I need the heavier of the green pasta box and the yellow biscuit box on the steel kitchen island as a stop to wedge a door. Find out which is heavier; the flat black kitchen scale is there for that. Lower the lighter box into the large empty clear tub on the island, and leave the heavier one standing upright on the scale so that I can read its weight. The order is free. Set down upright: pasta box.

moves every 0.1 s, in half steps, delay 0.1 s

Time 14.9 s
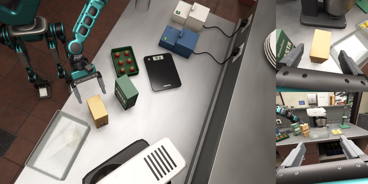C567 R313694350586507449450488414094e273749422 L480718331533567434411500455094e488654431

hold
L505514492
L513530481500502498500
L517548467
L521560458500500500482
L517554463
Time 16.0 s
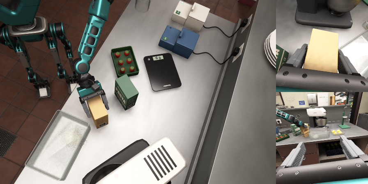C567 R313694350586507449450488414094e273749422 L486735319533567433410500456076e486663418

hold
L500500500500500500484
hold
hold
hold
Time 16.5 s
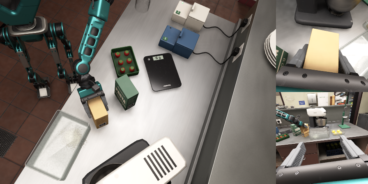C567 R313694350586507449450488414094e273749422 L486735319533567433410500456065e486663418

L498498500
L500488500
L500476500
L500462500
L498452500
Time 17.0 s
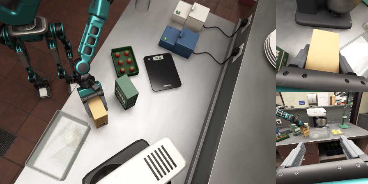C567 R313694350586507449450488414094e273749422 L486733319533567433410500456063e485662419

L498456500
L500468500
L500484500
hold
hold
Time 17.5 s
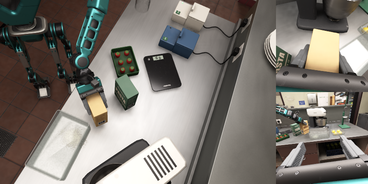C567 R313694350586507449450488414094e273749422 L486724319533567433410500456063e485658421

L514492495
L533484487
L558478477
L576478468500498500500
L589484463498496500500
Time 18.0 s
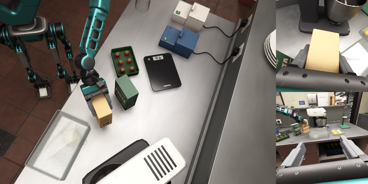C567 R313694350586507449450488414094e273749422 L493721316533567434410500456063e485658421

L595490464
L602498474500496500500
L605504488
L603504508500496498500e503528488
L602502526498494498500e502508496
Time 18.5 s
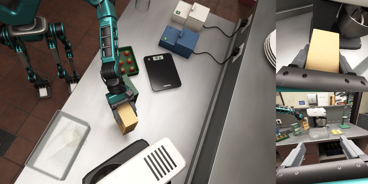C567 R313694350586507449450488414094e273749422 L520719309534567435412500453063e486669416

L596496543498494498500e513504515
L589496559500494498500
L582496572500494500500
L570494579500494500500
L561492585
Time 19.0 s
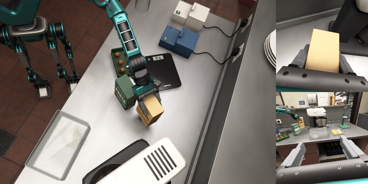C567 R313694350586507449450488414094e273749422 L546720322538567436414500448063e491671422

L553490590500496500500
L548490597500494500500
L540492597500494500500
L536496599500494500500
L532500602500494500500e522520599
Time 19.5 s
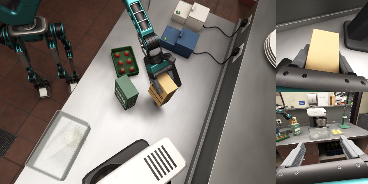C567 R313694350586507449450488414094e273749422 L560717347542567438417500444063e500668444

L530508602500494500500
L530516600500496500500
L527526590500496500500
L522536576502496500500
L516540553e499616536
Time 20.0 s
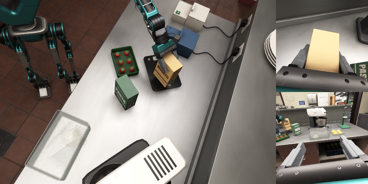C567 R313694351586507449450488414094e273749422 L568721375545566440420500440063e505682470

L511540533500498500500e493582519
L508530521
L503518510500498500500
L500510502
hold
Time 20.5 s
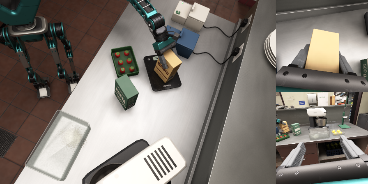C567 R313694351586507449450488414094e273749422 L571730383546567441421500439063e504701476

L500500500
hold
L502502500500500500517
hold
hold
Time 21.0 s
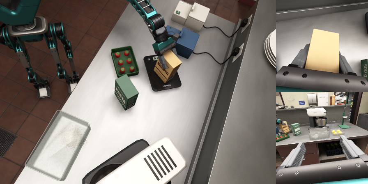C567 R313694351586507449450488414094e273749422 L571730383546567441421500439063e504700476

L500500500
L498498500500500500514
L491500509
L483502519
L473502536
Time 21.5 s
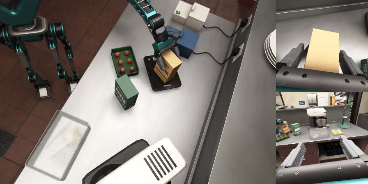C567 R313694350586507449450488414094e273749422 L570730384546567441421500439094e503703477

L462500549
L458500557
L458500557
L467500545
L478500530
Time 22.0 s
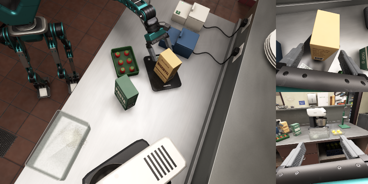C567 R313694350586507449450488414094e273749422 L560730397546567441421500439094e496721486

L489502513
L496502502
L498500500
hold
L500500498
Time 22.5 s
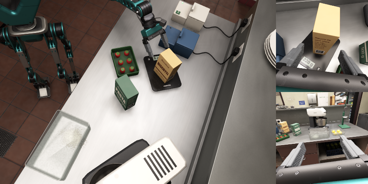C567 R313694350586507449450488414094e273749422 L557730401546567441421500439094e493724488

L509500487
L520500470
L534500449
L545498436500500500483
L544496442
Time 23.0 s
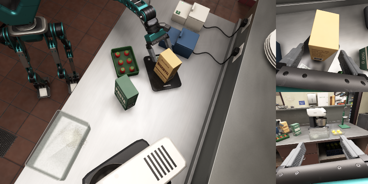C567 R313694351586507449450488414094e273749422 L563731393545567441421500439094e497719484

L535496457
L524498470
L517498481
L509498489
hold
